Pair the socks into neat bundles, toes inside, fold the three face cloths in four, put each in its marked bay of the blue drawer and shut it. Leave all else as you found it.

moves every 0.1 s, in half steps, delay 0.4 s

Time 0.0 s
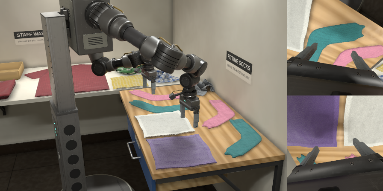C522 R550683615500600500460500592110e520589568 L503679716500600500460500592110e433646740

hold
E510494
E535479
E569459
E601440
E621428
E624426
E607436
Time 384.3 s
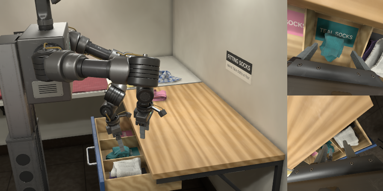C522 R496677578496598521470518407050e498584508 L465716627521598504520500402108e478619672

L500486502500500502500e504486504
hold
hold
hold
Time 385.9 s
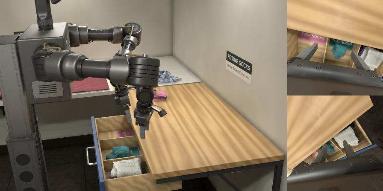C522 R496677578496598521470519407050e498584508 L477687649517598504519500402108e481589697

L540490585500506500500
L540492585500506500500
L540492587500506500500
L538494587500506500500
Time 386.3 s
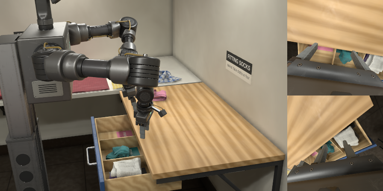C522 R496677578496598521470518407050e498584508 L486685666517598503514500401108e474585717

L538494587500506500500e457486555
L538494587500506500500
L540494587500506498500
L538496587500506498500
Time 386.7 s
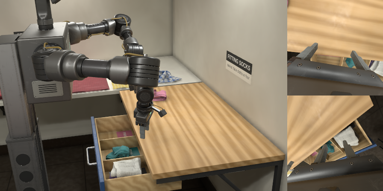C522 R496677578496598521470518407050e498584508 L494683684517599502510500401108e464583732

L538496587
L538496587500504500500
L536496589502506500500
L536496587500506500500
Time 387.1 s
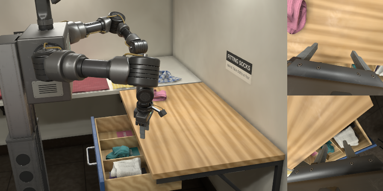C522 R496677578496598521470518407050e498584508 L501682701517598501506500400108e456581741

L536498587500506500500e488494510
L536498589
L536498587502504500500
L534498585500504498500
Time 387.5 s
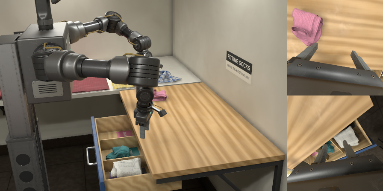C522 R496677578496598521470518407050e498584508 L509681719517599500502500400108e451581745

L524500565500504498500
L515500542e500516502
L508500518e500514502
L502500506502500500500
